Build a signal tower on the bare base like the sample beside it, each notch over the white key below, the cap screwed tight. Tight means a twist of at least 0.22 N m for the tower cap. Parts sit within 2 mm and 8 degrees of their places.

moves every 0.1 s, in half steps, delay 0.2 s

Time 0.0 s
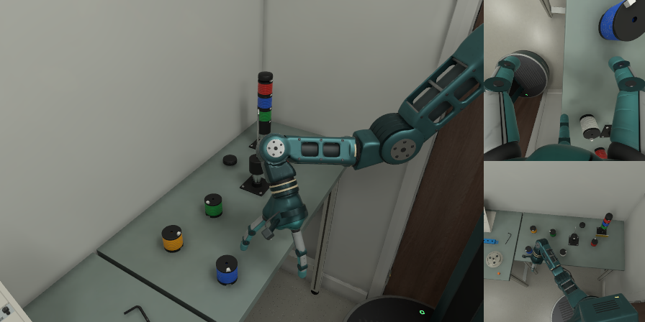C535 R522664400494600500449497586148t500416653i573542653m427542653e582602420

hold
R496496504t500506500i495497500m505497500
R490490512500498500500t500512500i490494500m510494500
R482484522500492504500i490494500m510494500
R478480527500486509500t500509500i491495500m509495500
R475476531503482519500t500506500i491495500m509495500
R474474533504480529500t500505500i491495500m509495500
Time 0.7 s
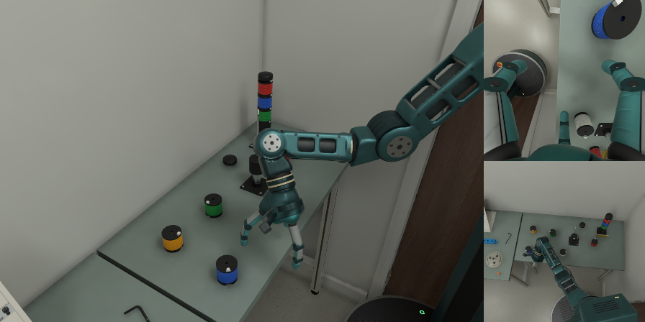C535 R518661404491600500445495583126t500428653i562536653m438536653e580601421

R475474535505476536500t500505500i491495500m509495500
R475476535508474538500t500507500i491495500m509495500
R474476533514470537500t500508500i490495500m510495500
R473476531518464536500t500508500i490494500m510494500
R472476534521462532500t500508500i490494500m510494500
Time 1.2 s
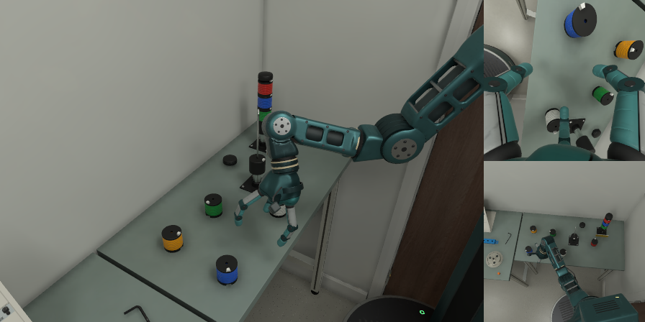C535 R510654413460592500432470567100t500438653i549528653m451528653e587605424

R472476534523460529500t500508500i496498500m504498500
R473476531526458525500t500508500i496497500m504497500
R473476531529458521500t500508500
R473476531530456516500t500500499
R472474532532456511500t500508498i488493497m512493497
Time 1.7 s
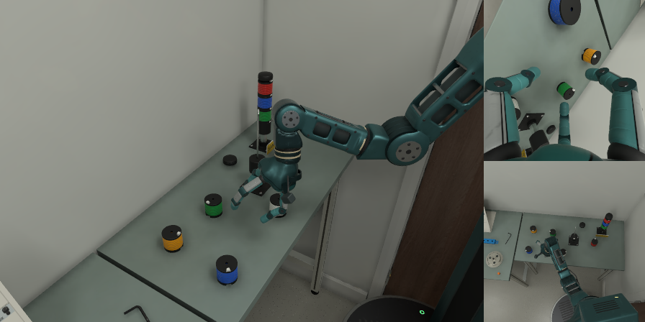C535 R502647422438578499425441529078t500450653i540523653m460523653e589607425

R472476532531456504500t500503500i499500500m501500500
R470474533531456500500t500506500i494497499m506497499
R468472534531456495500t500501501i505503501m495503501
R467470537530456489500
R465470538527458482500
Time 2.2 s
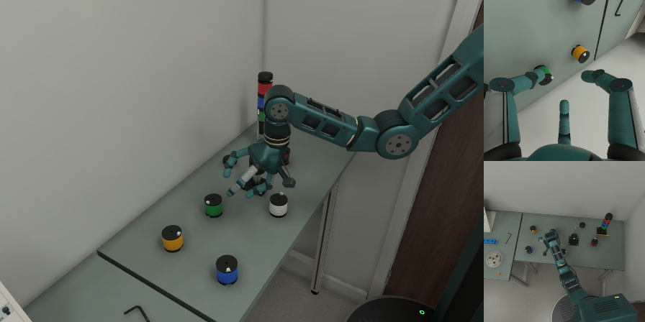C535 R494640431437577494425437478065t500456652i534520652m466520652e581602427

R463470537522462478500
R464470536517466476500
R465470538513472478500
R469470536511478486500
R472472532510482497500
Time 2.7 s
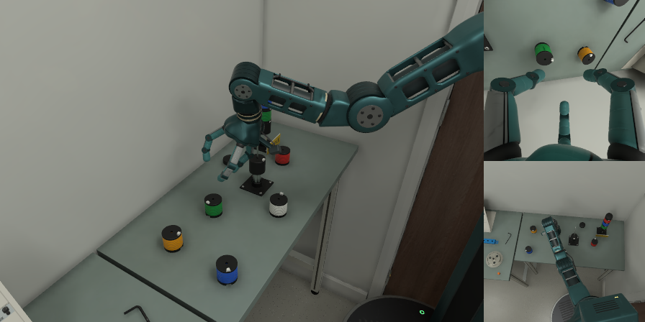C535 R485632441456589490429459443071t500456653i538522652m462522652e563583430

R478478527506488504500
R484482522
R488488513
hold
hold
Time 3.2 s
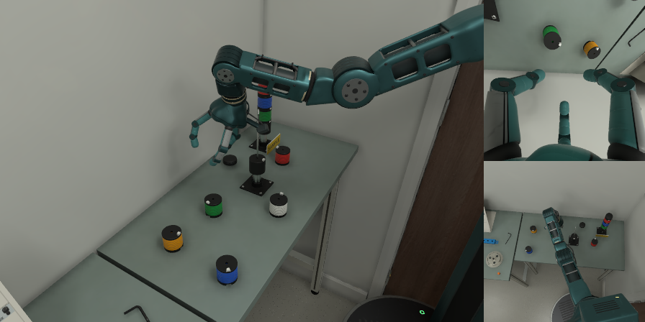C535 R480627448457590490435462434071t500456653i538522652m462522652e558575433

hold
hold
R500504500
R500516500e500514500
R500530500e500530500
R500542500e500540500
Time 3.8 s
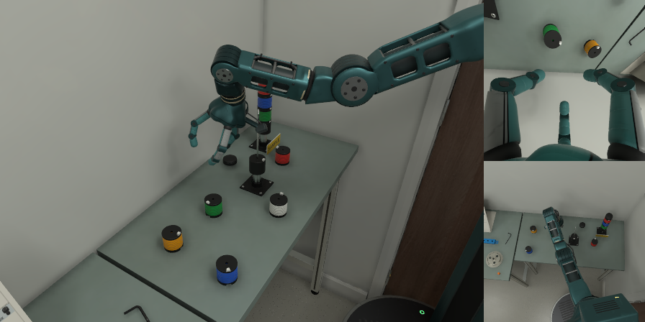C535 R479628448457590490435462434071t500456653i538522652m462522652e558575433

R500548500e500540500
R500546500e500538500
R500536500e500536500
R500534500e498536501
R500536500e500538500
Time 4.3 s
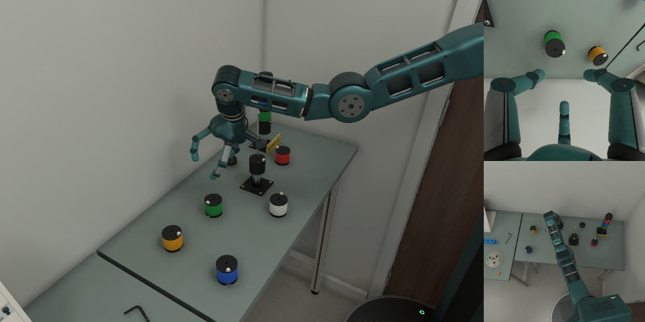C535 R480640448457590490435462435071t500456653i538522652m462522652e558586433

R500538500e500538500
R500536500e500538500
R500536500e500538500
R500538500e500538500
R500536500e500538500
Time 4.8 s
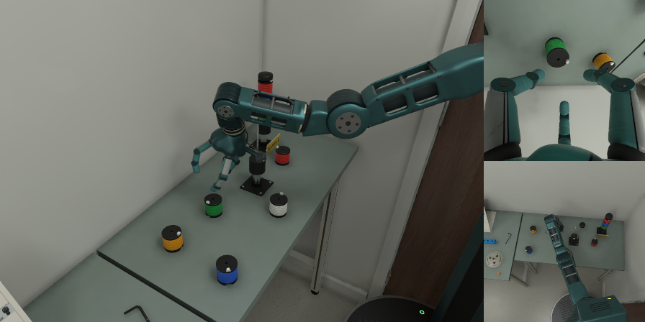C535 R479650448457590490435462435071t500456653i538522652m462522652e558596433

R500532500e498538501
R500522500e498534501
hold
hold
hold
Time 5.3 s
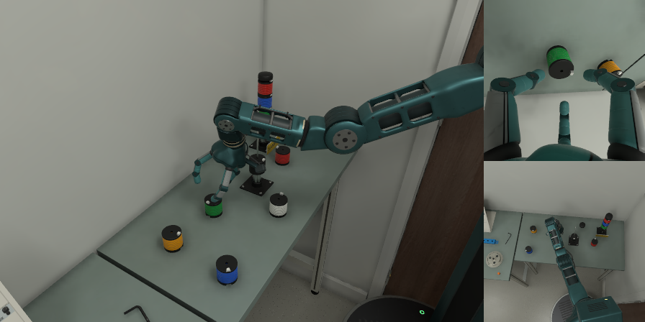C535 R479657448457590490435462435071t500456653i538522652m462522652e558604433

hold
hold
R502514499t500503500i498499500m502499500
R502526499t500507499i492495499m508495499
R502534499t500502500i498499500m502499500
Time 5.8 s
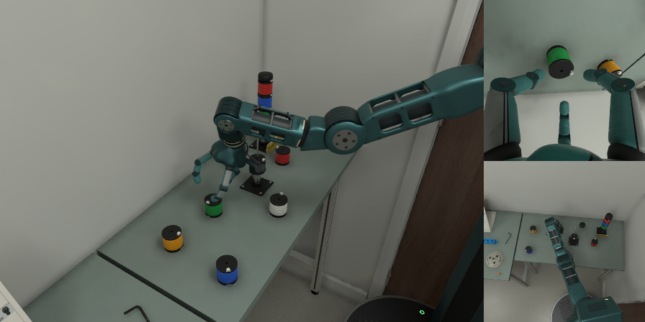C535 R480658448457590490435462435071t500456653i538522652m462522652e558605433

R501538497502500499500t500507498i492495498m508495498
R502544499t500499500i502501500m498501500
R500542500
R500534500
R500524500
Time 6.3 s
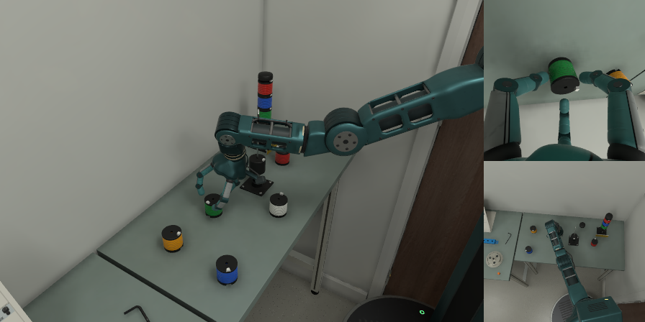C535 R480668448458590491435463434061t500461652i533519652m467519652e558605433

R500512500
hold
hold
Rt500502500i498499500m502499500
Rt500504500i496498500m504498500
hold
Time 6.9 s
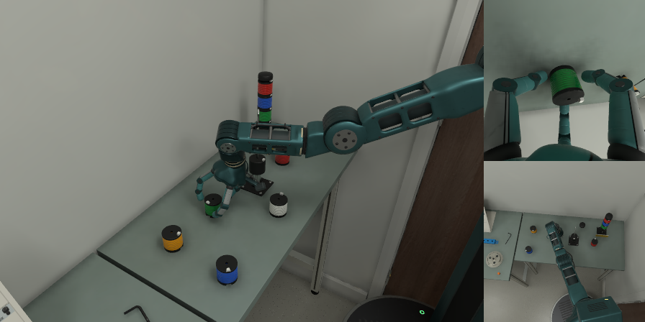C535 R480672448458590491435463434064t500460652i535520652m465520652e558604433

Rt500504500i496498500m504498500
Rt500504500i497498500m503498500
Rt500504500i497498500m503498500
Rt500504501i497498501m503498501
Rt500504500i497498500m503498500
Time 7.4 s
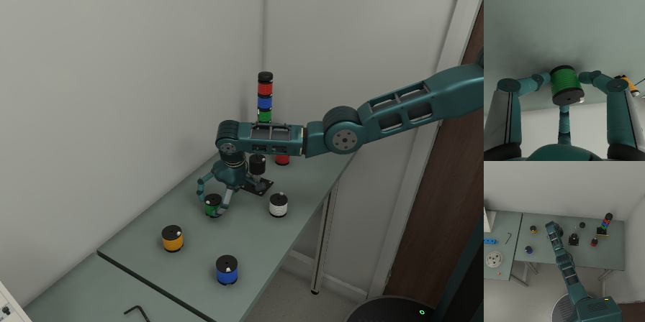C535 R480672448458590491435463434052t500466652i530517652m470517652e558604433

Rt500499500i501500500m504498500
Rt500503499i496498499m504498499
Rt500508497i489494496m510494496
Rt500514496i483490494m515491494
Rt500514495i483490493m516491493
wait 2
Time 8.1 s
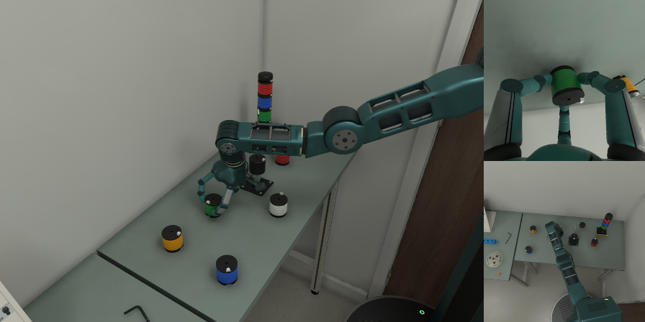C535 R480672448458590491435463434046t500469652i528516652m473515652e558604433

R500496500
R500484500e501484502
R500468500e498464501
R500452500e500456500
R502446499e503460501
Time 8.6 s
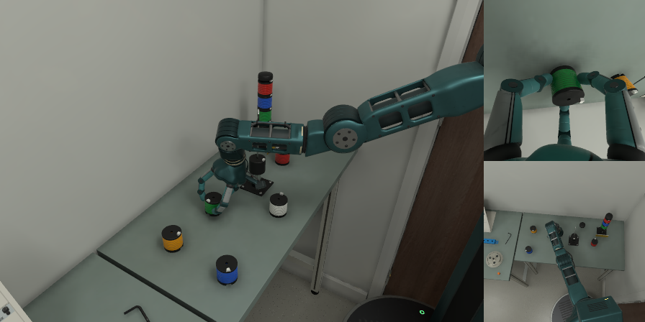C535 R480668448458590491435463434046t500469652i528516652m474515651e558601433

R502448499e501460502
R500454500e501458502
R500464500e498454501
R500480500e498462501
Re498484501
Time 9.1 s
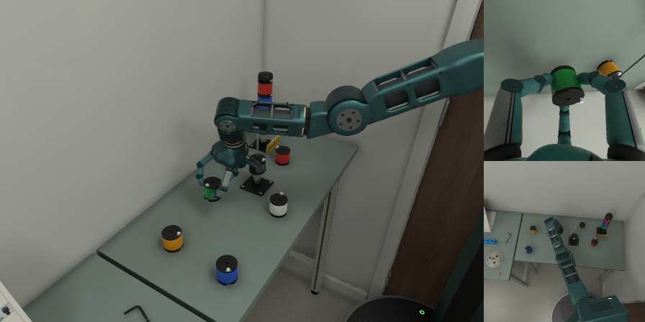C535 R480655448458590491434463434046t500469652i528516652m474515651e558589433

hold
hold
hold
R500496500
R503484501
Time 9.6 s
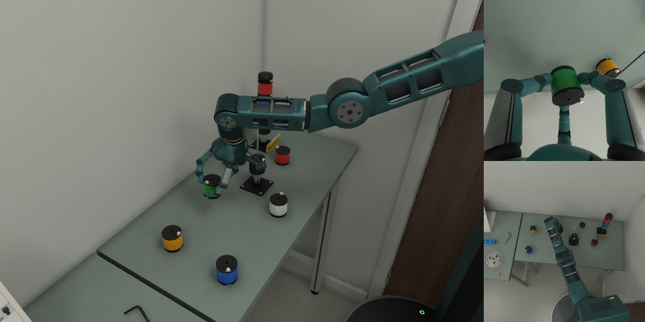C535 R480655448458590491435463434046t500469652i528516652m474515651e558587433

R504470503500498500500
R507448510500490500500i484489494m514492495
R514432515499480498500i484489493
R520428521499460498500i484489493
R522426527499444498500i484489494
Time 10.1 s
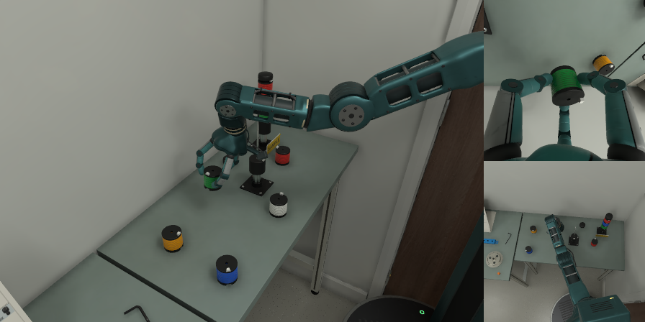C535 R482644449459590488440463430046t500469652i528516652m474515651e560591434

R527428531501436497500i484489494
R529430535502432499500i484489494
R531434536502432499500i484489493
R532434537502432499500i484489493
R534434537502432499500i484489493
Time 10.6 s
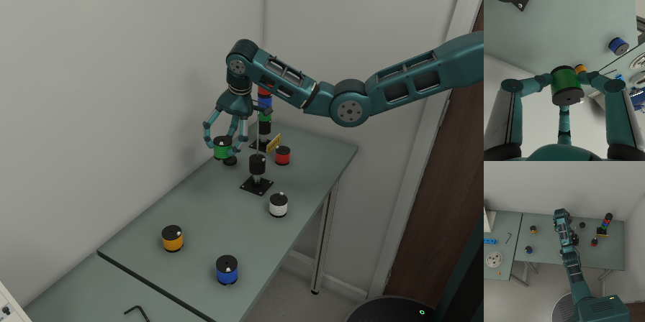C535 R489625457473591468488464408046t500469652i528516652m474515652e562590443

R534434537502432499500i484489493
R535434538502430499500i484489493m515492495
R536438540502432499500i484489493m515492495
R538446539502436499500i484489493m515492495
R539456541502444499500i484489493m515492494
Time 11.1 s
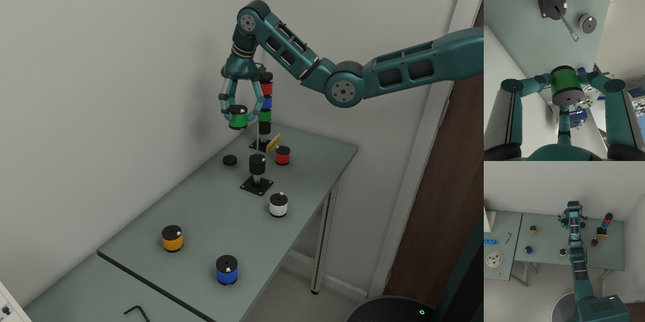C535 R498609466495592460541465415046t500469652i528516652m474515652e561584451

R539474541500458500500i484489493m515492494
R540490538500472500500i484489493m515492494
R530502528500486500500i484489493m515492494
R517506516i484489493m515492494
R508508507i484489493m515492494
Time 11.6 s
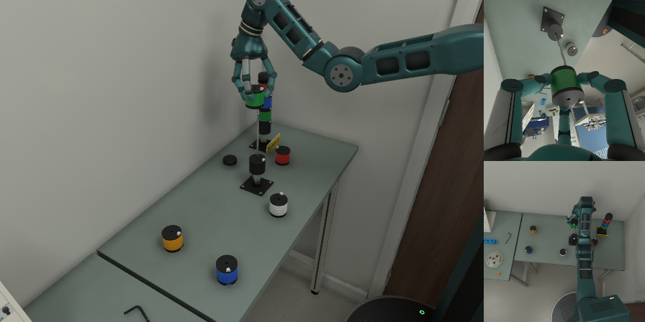C535 R509601477511592462571466438046t500469652i528516652m474515652e563579462

R504506504i484489493m515492494
Ri484489493m515493495
Ri484489493m515493495
R500500500i484488493m515493494
Ri484488493m515492494
Ri484488493m515492494
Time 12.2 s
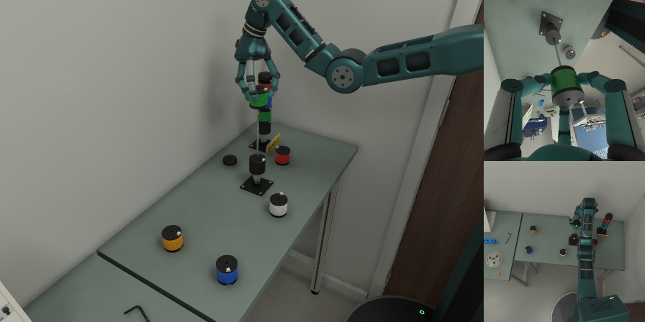C535 R511603479512592462571466438046t500469652i528516652m474515652e564580462

R500500496501498502500i484488493m515493495
R502502495503496501500i484488493m515493495
R502506495i484488493m515493495
R501510497i484488493m515493494
R500512500i484488493m515493494
R500512500i484488493m515493494
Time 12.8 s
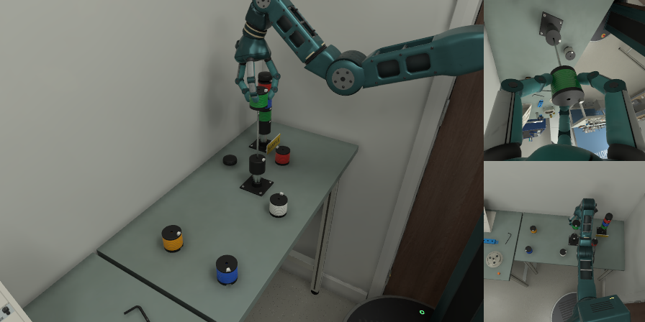C535 R511604478512592464572467439046t500469652i528516652m474515652e564582461

R500510500i484488493m515493495
R500510500i484488493m515493495
R500510500i484488493m515493495
Ri485488493m515493494
R500502500i485488493m515493494
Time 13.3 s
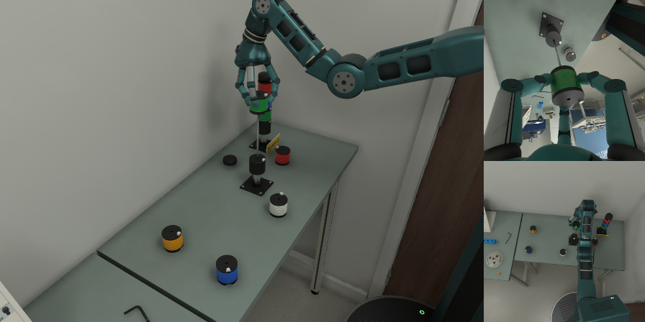C535 R511607478512592463572467439046t500469652i528516652m474515652e565584461

Ri485488493m515493494
Ri485488493m515493495
Ri485488493m515493495
R500512500i485488493m515493495
R500526500i485488493m515493494
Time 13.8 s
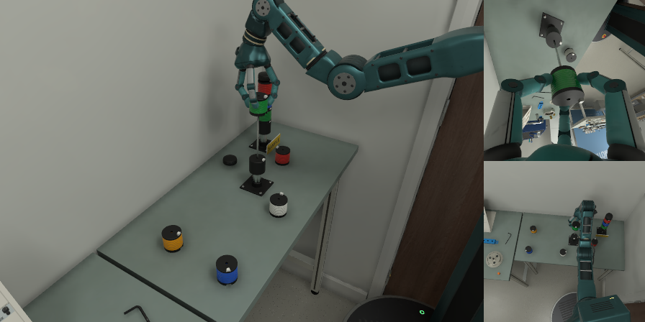C535 R511607478512592463572467439046t500469652i528516652m474515652e565584461

R502546499i485488493m515493494
R500560500i485488493m515493494
R500570500i485488493m515493494
R500572500i485488493m515493494
R500572500500502500500i485488493m515493494
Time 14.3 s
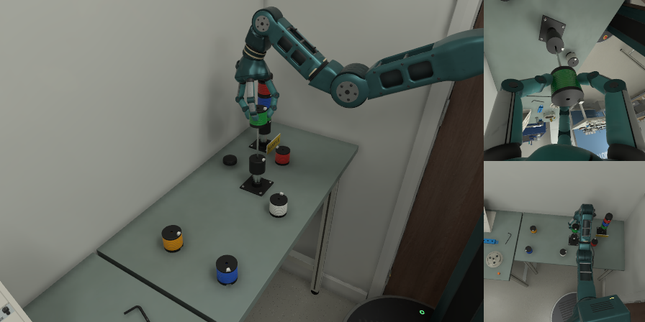C535 R511619478512592463572466439045t500470651i527516652m474515652e567588460

R500572500i485488493m515493494
R500570500i484488493m515493494
R500566500i484488493m515493494
R500552500i484488493m515493494
R500536500i484488493m515493494
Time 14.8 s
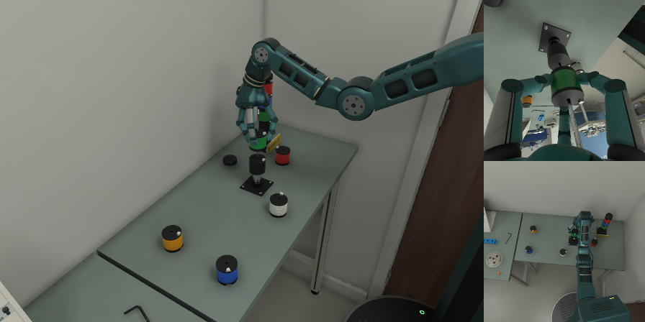C535 R511638478512592463572467439045t500470651i527516652m473515652e572596457

R500524500t500511497i484488493m515493494
R500516500i484488493m515493494
R500510500i484488493m515493494
Ri484488493m515493494
Ri484488493m516493494
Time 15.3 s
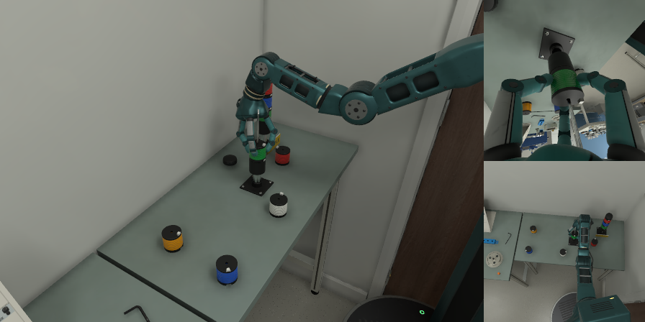C535 R511645478511592464572467439045t500470652i527516652m473515652e573598456

Ri484488493m516493494
Rt500509497i486490494m513494495
Rt500504499i494496498m506497498
R500502500t500499500i501500500m499500500
Rt500499500
R500498500t500498500i501501500m499501500
R500488500t500498500i502501500m499501500
R498476501t500495500i504502500m496502500
R490458507t500489500i509505500m491505500
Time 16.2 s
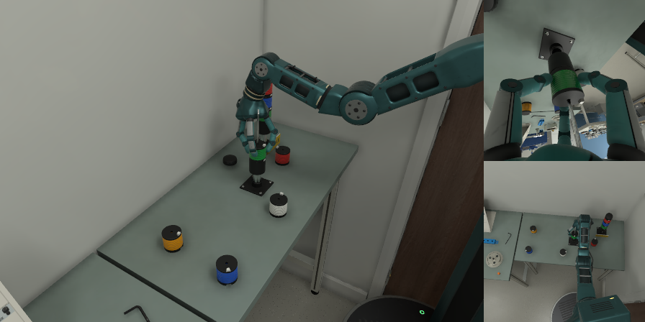C535 R511645478512592463572467439049t500468652i529517652m471517652e573598456

R482442514
R476444519
R474458520t500497500m497502500
R477474516
R484486513
